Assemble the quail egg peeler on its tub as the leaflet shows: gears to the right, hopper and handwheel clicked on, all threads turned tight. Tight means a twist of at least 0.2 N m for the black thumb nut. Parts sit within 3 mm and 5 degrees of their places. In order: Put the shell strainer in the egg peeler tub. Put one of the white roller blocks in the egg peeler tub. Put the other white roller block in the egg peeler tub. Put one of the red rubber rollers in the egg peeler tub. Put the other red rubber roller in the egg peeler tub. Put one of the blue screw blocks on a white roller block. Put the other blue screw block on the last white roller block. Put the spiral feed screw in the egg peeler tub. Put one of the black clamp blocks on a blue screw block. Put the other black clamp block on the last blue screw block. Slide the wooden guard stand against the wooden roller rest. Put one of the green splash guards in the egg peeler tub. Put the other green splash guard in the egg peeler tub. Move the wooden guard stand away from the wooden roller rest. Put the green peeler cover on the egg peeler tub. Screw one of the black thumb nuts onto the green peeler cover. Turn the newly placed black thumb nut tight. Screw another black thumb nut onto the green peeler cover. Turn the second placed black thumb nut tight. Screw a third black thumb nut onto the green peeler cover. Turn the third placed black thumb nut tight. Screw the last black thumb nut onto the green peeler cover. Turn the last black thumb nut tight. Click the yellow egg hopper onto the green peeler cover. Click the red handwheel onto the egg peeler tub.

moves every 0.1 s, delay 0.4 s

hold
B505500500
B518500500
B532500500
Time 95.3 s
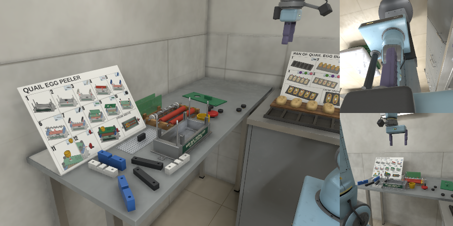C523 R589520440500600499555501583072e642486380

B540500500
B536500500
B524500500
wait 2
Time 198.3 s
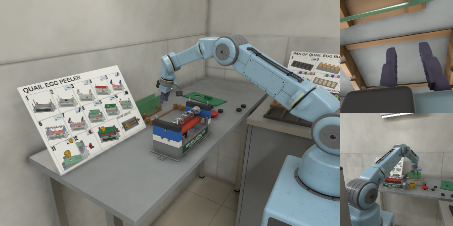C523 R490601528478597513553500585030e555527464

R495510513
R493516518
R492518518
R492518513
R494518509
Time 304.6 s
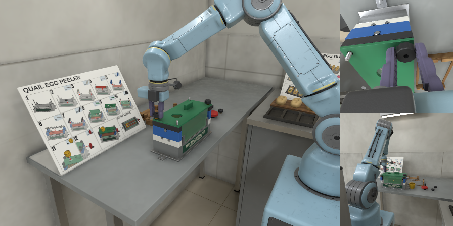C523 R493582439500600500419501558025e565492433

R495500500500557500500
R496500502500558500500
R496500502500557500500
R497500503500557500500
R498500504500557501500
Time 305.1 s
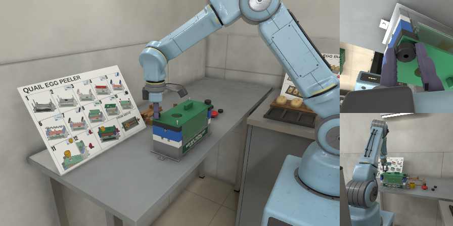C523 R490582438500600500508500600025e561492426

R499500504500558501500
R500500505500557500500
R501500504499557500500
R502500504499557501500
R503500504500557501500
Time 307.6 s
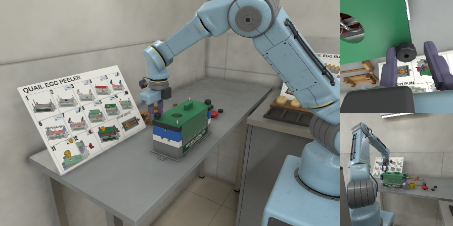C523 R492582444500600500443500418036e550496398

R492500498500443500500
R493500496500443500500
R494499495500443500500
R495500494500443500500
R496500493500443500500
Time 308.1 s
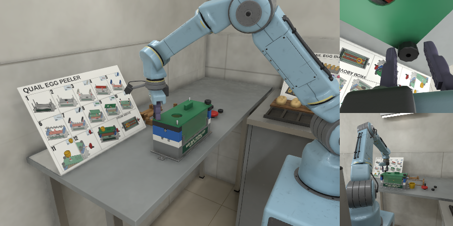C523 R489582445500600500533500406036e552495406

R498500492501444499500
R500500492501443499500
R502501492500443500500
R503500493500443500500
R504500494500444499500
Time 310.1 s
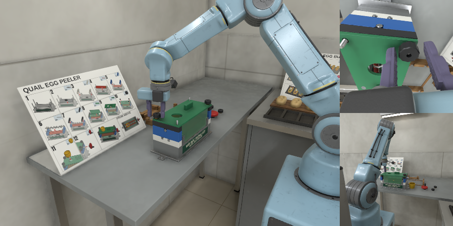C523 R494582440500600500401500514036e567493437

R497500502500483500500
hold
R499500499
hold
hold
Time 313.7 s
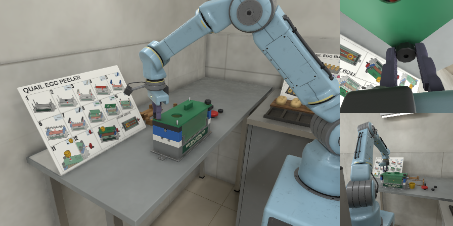C523 R490582444500600500526500403025e553495406

R501500499500507500500
hold
hold
R500500500500499500511
hold
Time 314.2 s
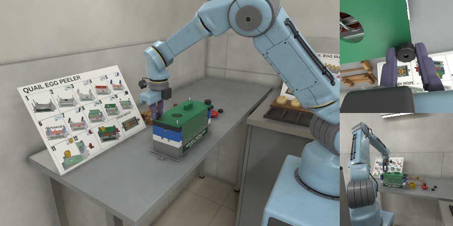C523 R492582443500600500442500419025e550496398

R500500500500500500500
hold
R499500500500491500500
R497500503500469500500
R495500505500450500500
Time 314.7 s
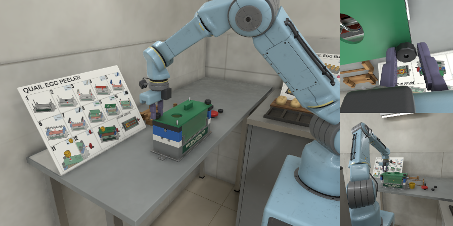C523 R492582443500600500442500419032e550496398

R493500504500443500500
R492500501500442500500
R492499498500443500500
R493500496501444500500
R494500495501444500500
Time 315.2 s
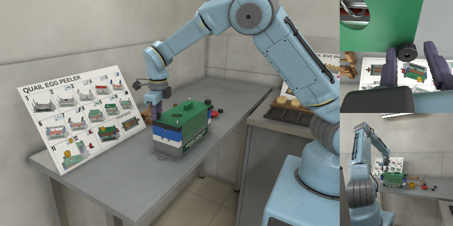C523 R491582445500600500479500402036e552495403

R495500494500443499500
R496500493500443499500
R498500492500443500500
R500500492500443500500
R502500493500444499500
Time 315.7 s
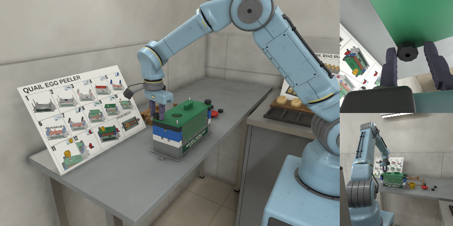C523 R487582443500600500576501435036e554494411

R503500493501443499500
R504500493501443500500
R506500494500443500500
R507500496500444500500
R507500498500443500500
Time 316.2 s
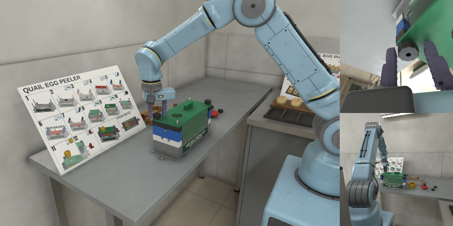C523 R487582440500600500593500536036e557494418

R508500499500443499500e510499517
R508500501500445499500e509500518
R507500502500446500500
R507501503500446500500
R506501505500446500500
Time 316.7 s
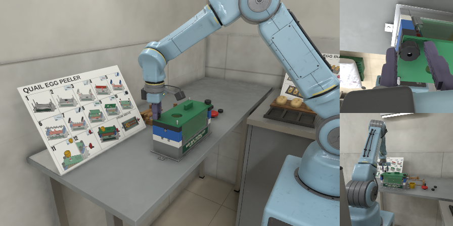C523 R490582437500600500512500599036e561492425

R504500507500446500500
R503500507500445500500
R502500507501446500500
R501500507501448499500
R498500506500448499500
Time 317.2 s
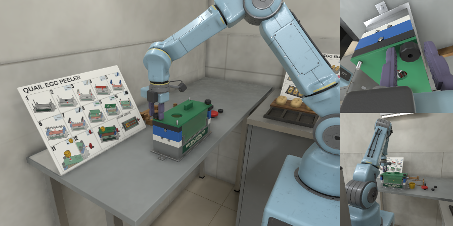C523 R493582438500600500421500562036e566492434

R494500505500449500464
R495500504500462500500
R497500501500483500500
hold
R499500499500500500500
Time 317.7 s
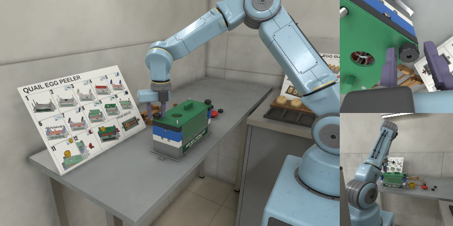C523 R494582442500600500406500466036e568495442

hold
hold
R500500497500522500500
R501500495499544500500
R501500494500552500500
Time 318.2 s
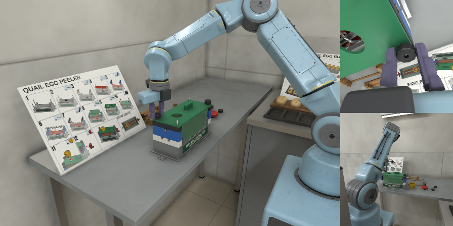C523 R493582443500600500423500436025e568497445

R500500494500553501500
R499500494500553501500e497495487
R498500495500554501500
R497500495500553501500
R497500496500555501500
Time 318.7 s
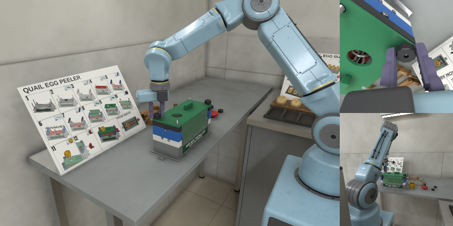C523 R493582441500600500402500482025e567495441

R496500496500555500500
R496500497500554500500
R496500498500555500500
R496500499500556500500
R496500500500551500500
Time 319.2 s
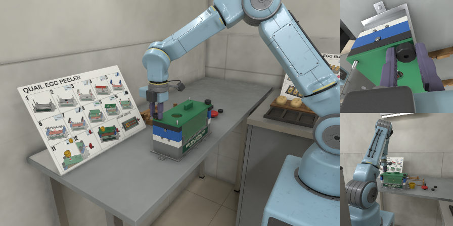C523 R492582439500600500433500574025e565492433

R498500500500537500500
R499500500500524500500
R500500500500520500500
R500500500500519500500
R500500500500519500500
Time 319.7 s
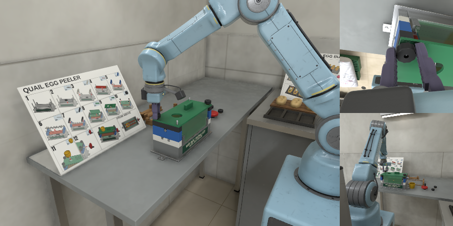C523 R489582438500600500527500596025e561492425

R500500500500519500500
R500500500500519500500
R500500500499519500500
R500500500499519500500
R500500500499519500500
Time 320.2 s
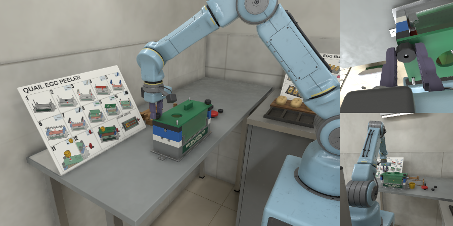C523 R488582439500600500562500578025e559493422

R500500500499519500500
R500500501499525500500
R500500502499539500500
R501500503499551500500
R501500504499557501500
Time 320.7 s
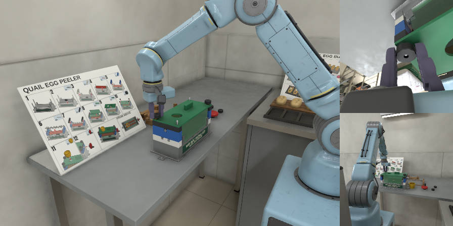C523 R487582440500600501586500551025e558493419

R502500503499552501500
R502500501499536501500
R502500500499524501500
R501500500500519500500
R501500500500519500500
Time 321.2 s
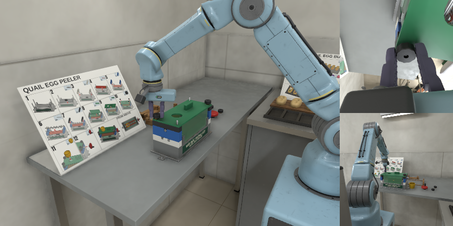C523 R487582442500600501597500476025e555494414

R501500500500519501500
R502500500500525501500
R503500500500539501500e499500492
R505500500500551501500
R505500500500556501500
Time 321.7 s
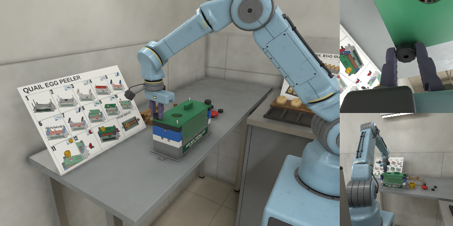C523 R488582443500600500573500432025e553494411

R506500499500557501500
R505500497500557501500
R504500497500548501500
R502500498500526500500
hold
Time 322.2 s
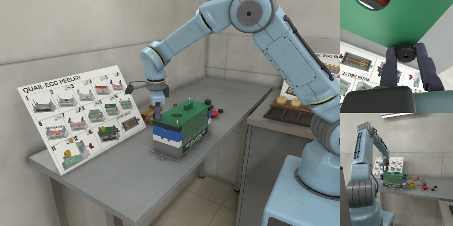C523 R490582444501600500504500400025e552495405

hold
R500500500500499500511
hold
hold
hold
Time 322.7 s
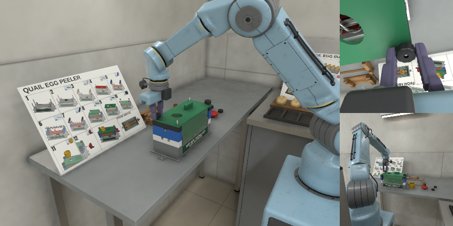C523 R492582443500600500442500419025e550496398

R499500500500499500500
R498500502500481500500
R496500504500458500500
R494500504500446500500
R493500502500442500500
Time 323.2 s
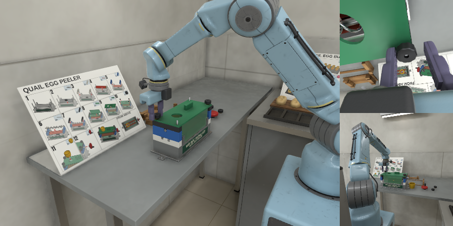C523 R492582443500600500442500418036e550496398

R492500500500442500500
R492499498500444500500
R493500496500444500500
R494500494500443500500
R496500493501443499500
